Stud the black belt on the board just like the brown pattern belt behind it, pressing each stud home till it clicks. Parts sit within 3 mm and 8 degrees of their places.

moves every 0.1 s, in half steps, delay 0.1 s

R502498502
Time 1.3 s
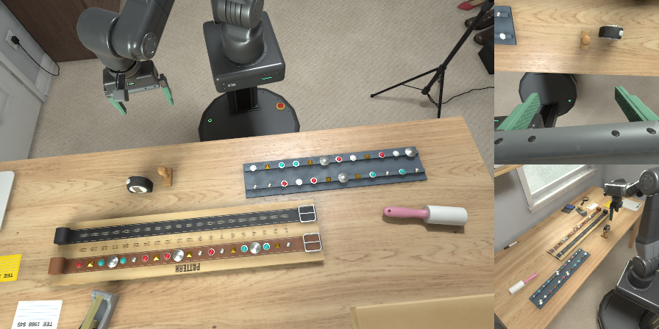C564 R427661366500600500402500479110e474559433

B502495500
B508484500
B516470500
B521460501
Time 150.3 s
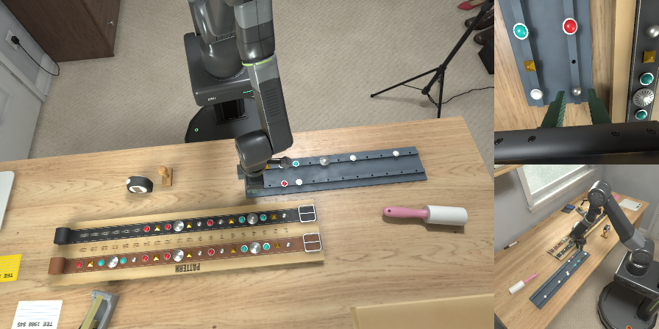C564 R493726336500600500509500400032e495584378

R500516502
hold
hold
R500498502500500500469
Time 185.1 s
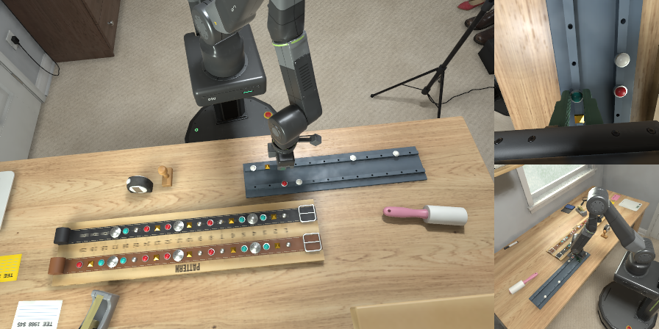C564 R515724354500600500509500400018e509580390

R461440485
R430450474
R406468466
R395484460
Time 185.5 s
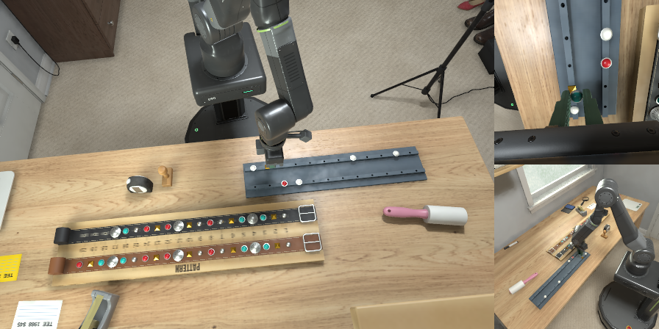C564 R501714349500600500509500400018e497574392

R395492458
R393498458
R391500459
R393500458
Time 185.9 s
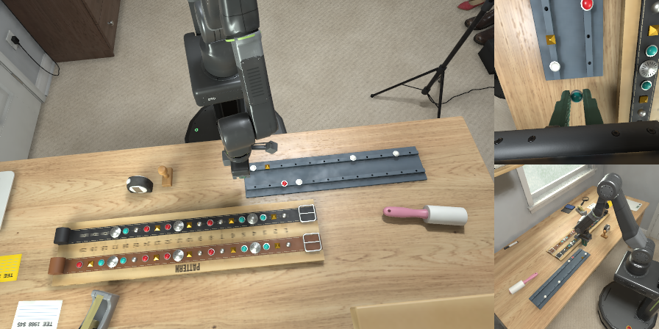C564 R479713339501600500509500400018e483575386

R393500460
R393500460
R393500458
R393500458
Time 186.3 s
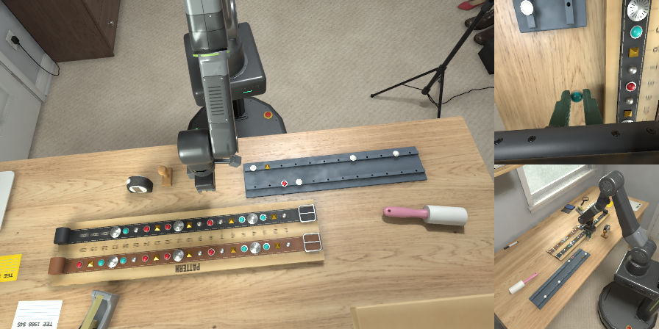C564 R456714330501600501509500400018e470578380

R395498458
R395498460
R395498460
R395500460
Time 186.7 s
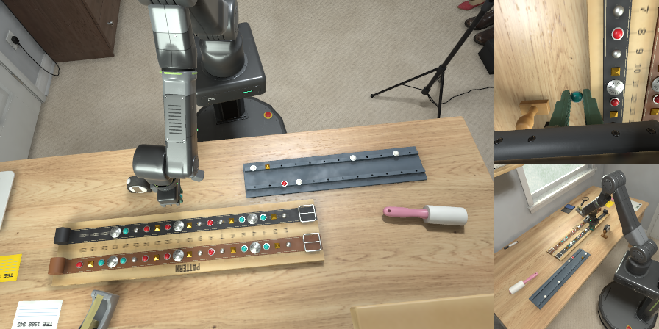C564 R433713321500600501509500400018e457583375

R395500460
R395498460
R395498460
R395500460
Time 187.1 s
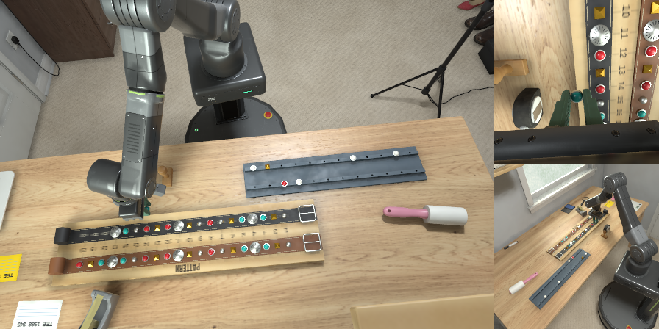C564 R410714312500600501509501400018e445591370

R395502460
R397506460
R402514463
R426528473
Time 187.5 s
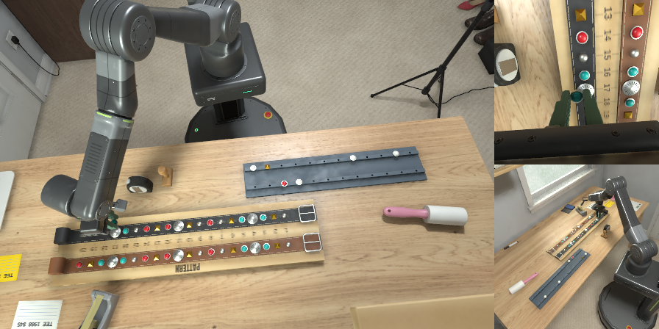C564 R388715303500600501509501400018e432603364

R452534482
R480522491
R496506499
hold
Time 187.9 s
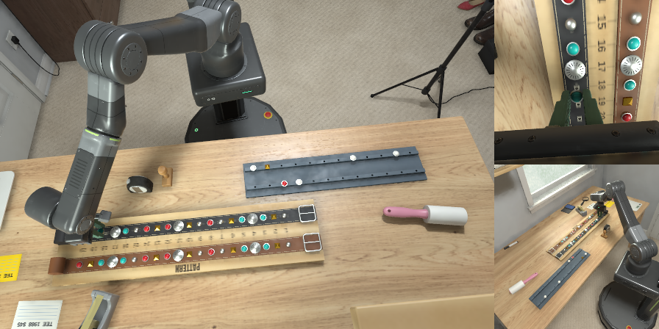C564 R381721300500600500509500400018e428610361

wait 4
R502498502
hold
hold
R503498504
hold
R502504502
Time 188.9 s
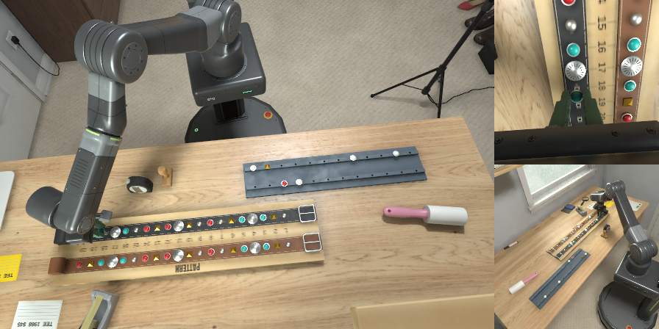C564 R382721300500600500509500400018e428610362

R502516500
R500520502
R500516502
R500508502
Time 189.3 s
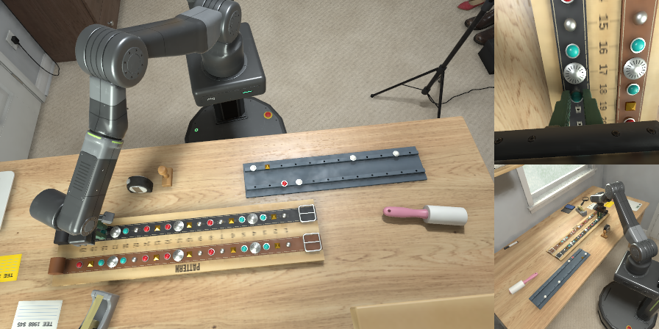C564 R382724300500600500509500400018e428612360

R502506502
R502506502
R500508502
R500506502
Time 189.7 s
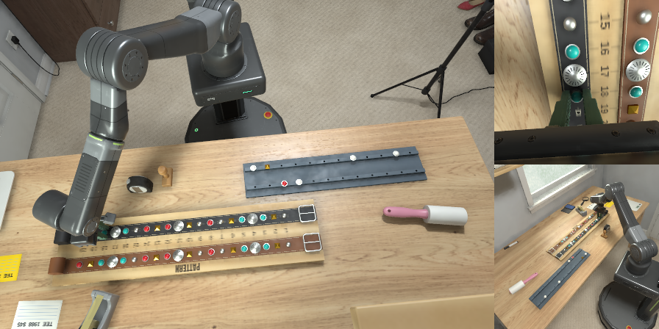C564 R382726300500600500509500400018e428613360

hold
hold
R500500502500500500515
R500498502
hold
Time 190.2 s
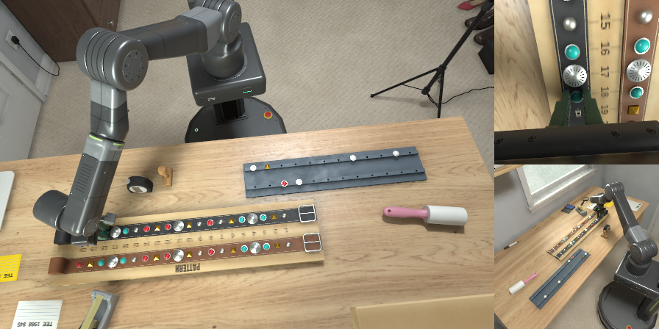C564 R382726300500600500509500400019e428613360

hold
hold
R502494502
R502482502
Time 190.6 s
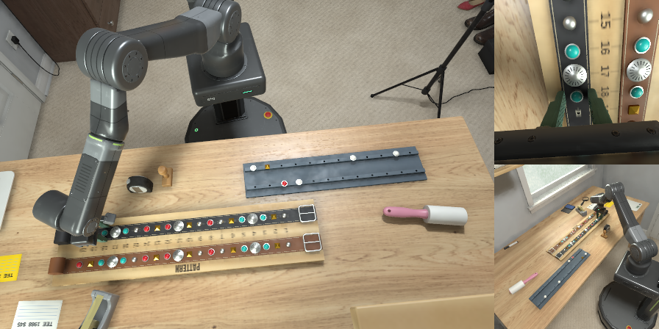C564 R382726300500600500509500400033e428613360

R505466503
R523450512
R544444520
R575454533
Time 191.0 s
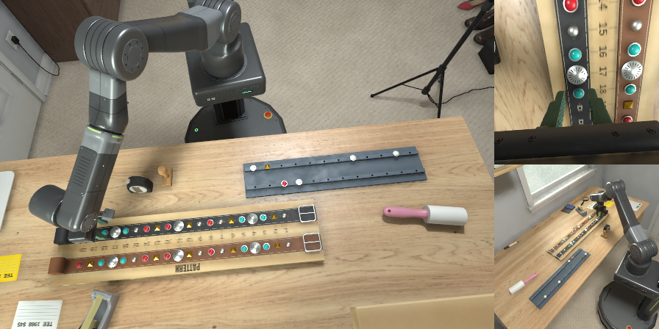C564 R386717302500600500509500400033e431605363

R595472542
R606486546
R606494548
R608498547
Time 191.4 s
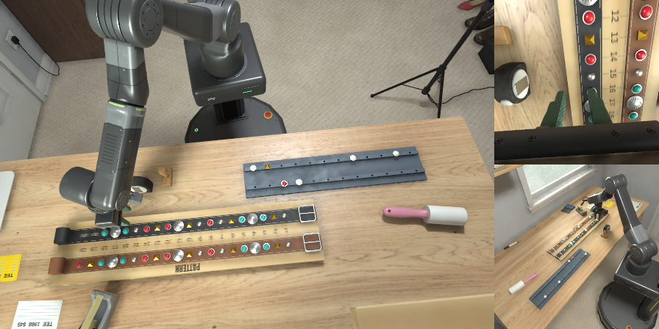C564 R408714311500600500509500400033e443592369

R608498547
R606498548
R606498548
R606498548
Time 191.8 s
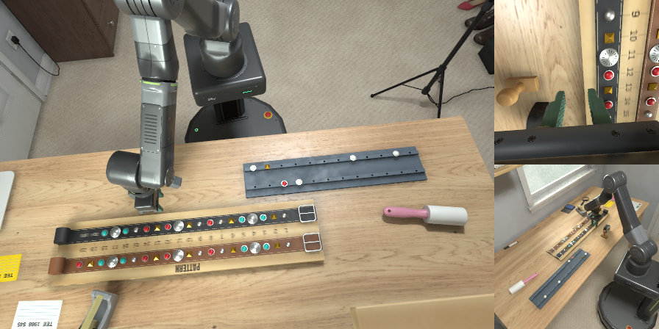C564 R430714321500600500509500400033e456583375

R608498545
R608498545
R606498548
R606498548
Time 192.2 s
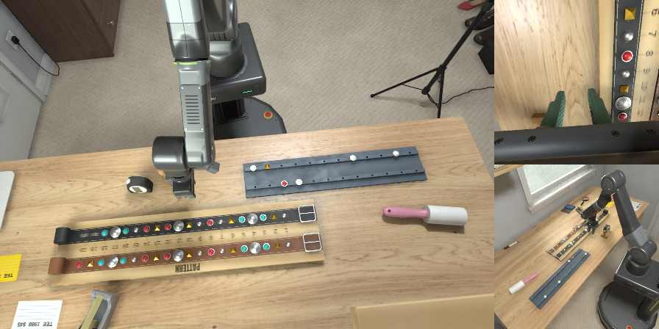C564 R453714331500600500509500400033e469578380

R606498546
R606500546
R606498546
R606500548
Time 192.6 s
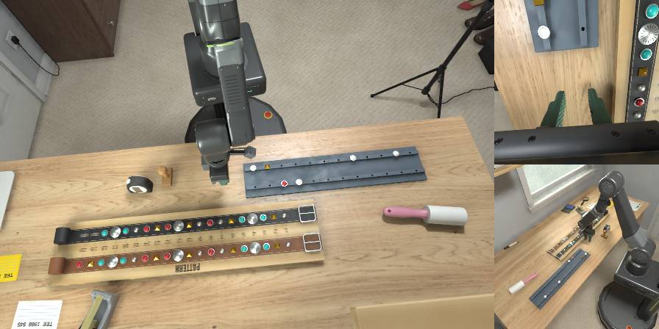C564 R476713341499600500509500400033e482574387

R606502548
R604512546
R597524541
R570538530
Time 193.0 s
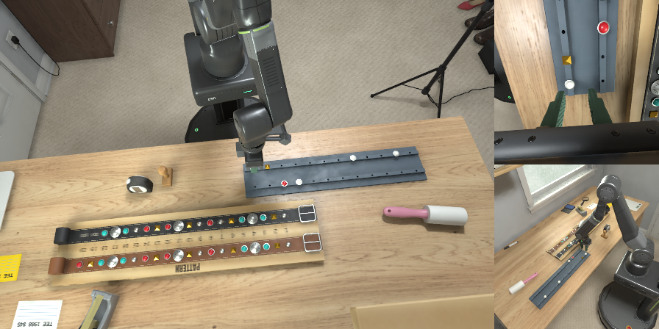C564 R498716350499600500509500400033e496575391

R542544519
R518532509
hold
hold
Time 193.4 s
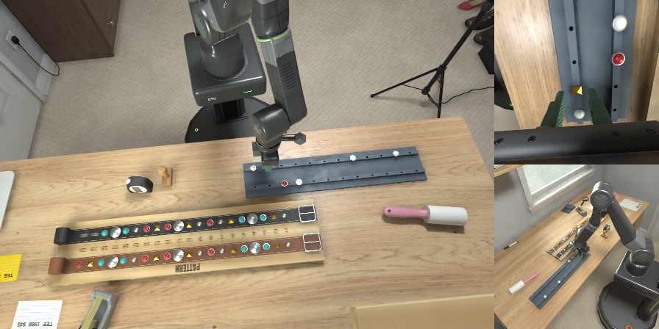C564 R504723353500600500509500400033e502579389

hold
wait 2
R498500500
R496500501
hold
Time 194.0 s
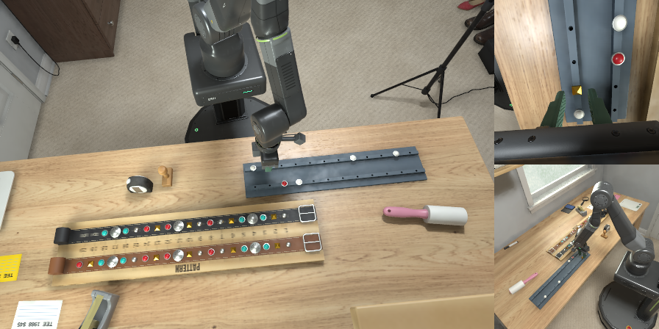C564 R504723353500600500509500400033e502579388

hold
hold
R500512502
R498526502
R498526502
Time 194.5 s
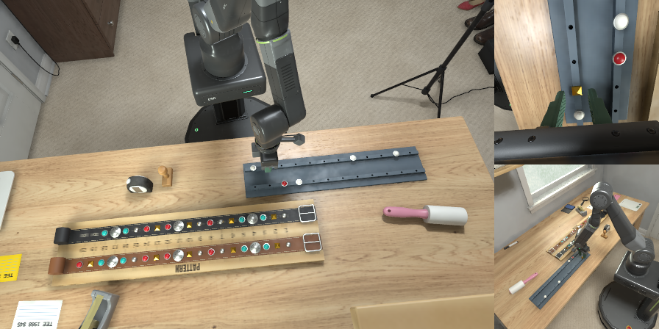C564 R504726353500600500509500400033e503581386

R498516502
hold
hold
R500498500
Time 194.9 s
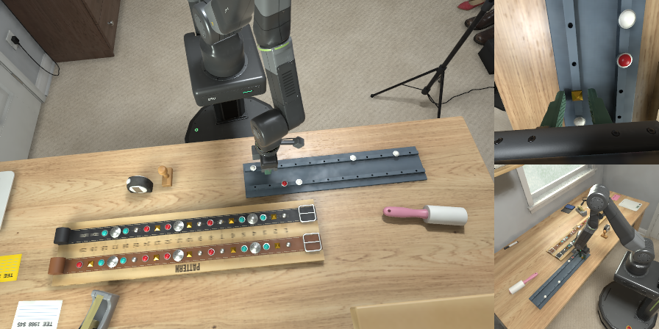C564 R504728353500600500509500400033e504582385

R500498500500500500468
hold
hold
hold
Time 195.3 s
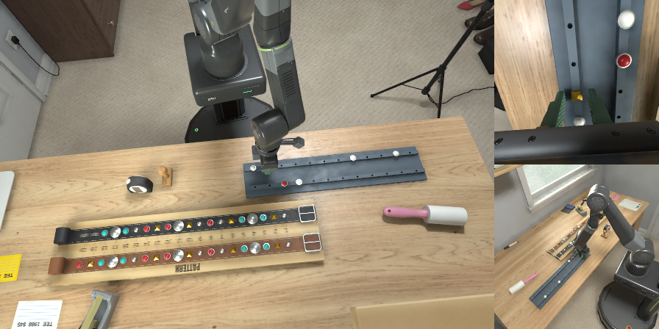C564 R504728353500600500509500400014e504582385

hold
hold
R498500502
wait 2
R498484502
R496466501
R483448495
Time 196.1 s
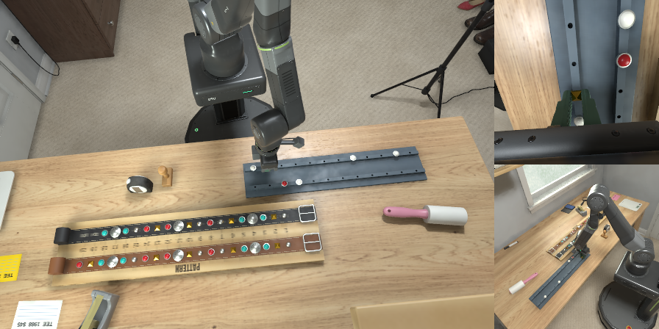C564 R504726353500600500509500400014e502580387

R463440486
R434450473
R410466465
R397482460
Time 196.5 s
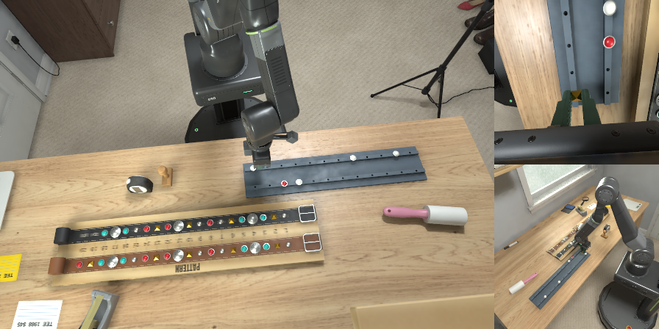C564 R493715349500600500509500400014e491574390

R395492458
R395498460
R395500460
R395500458
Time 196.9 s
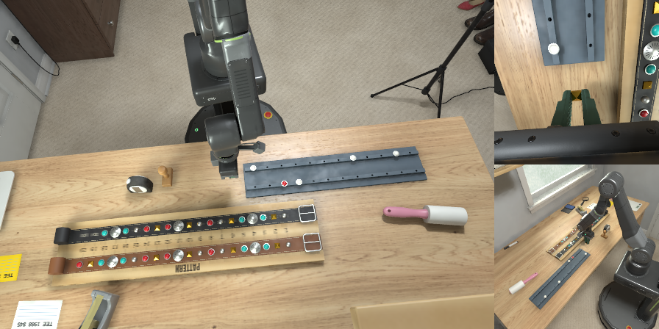C564 R471713340501600501509501400014e478575385

R397500460
R397500460
R397500460
R395498460
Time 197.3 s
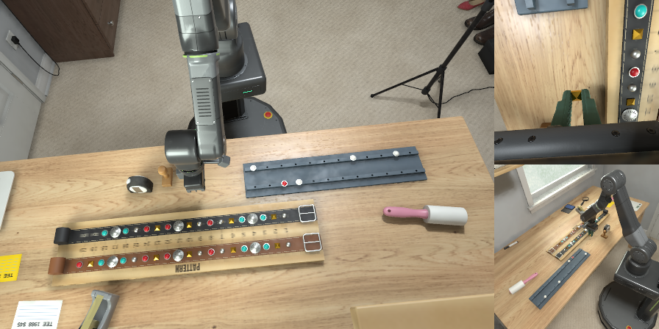C564 R449714330500600501509501400014e465579379

R397498460
R397498460
R397500460
R397498460
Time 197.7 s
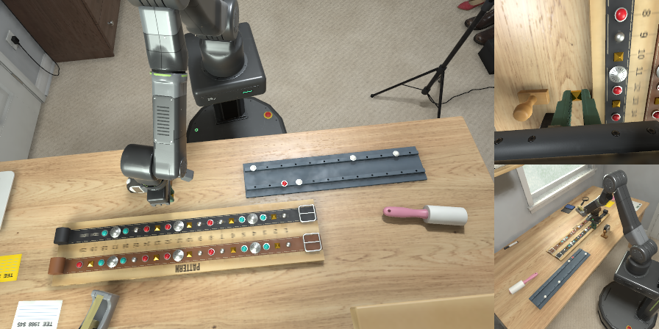C564 R427713321500600501509501400014e452585374

R399498459
R399498461
R397500462
R397500460
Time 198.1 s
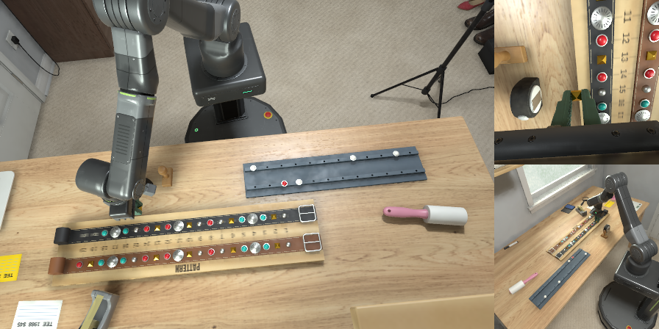C564 R404714312500600501509501400014e440594369

R399500459
R399506459
R404516463
R428530472
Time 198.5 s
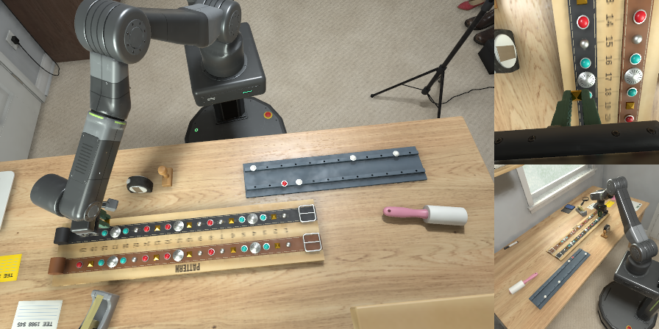C564 R382715303500600501509501400014e428607364

R456536484
R481522493
hold
hold
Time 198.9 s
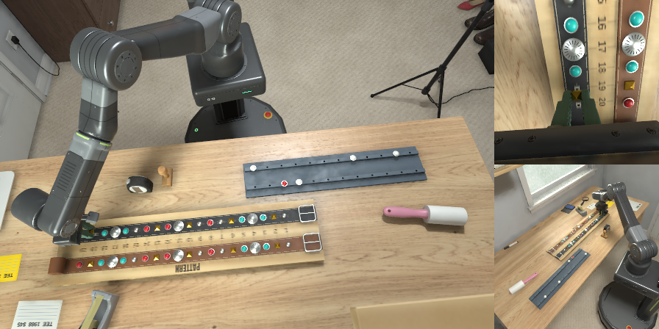C564 R373721299500600501509501400014e424614361

hold
R502500502
hold
R504498501
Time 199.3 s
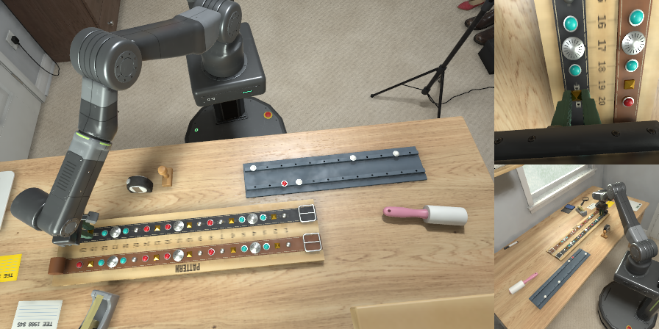C564 R374721299500600500509500400014e424614361

hold
hold
hold
R501510504
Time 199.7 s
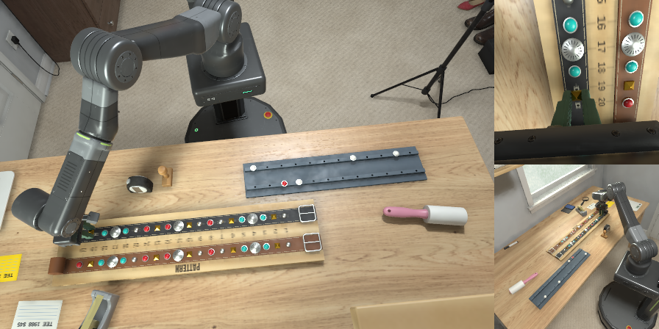C564 R374721299500600500509500400014e424614361

R501522504
R500520502
R502510500
R502508502
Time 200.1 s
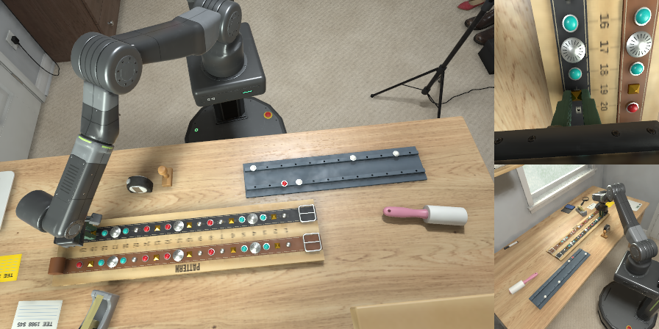C564 R374725299500600500509500400014e424616360

R502508502
R500508502
R500506502
hold
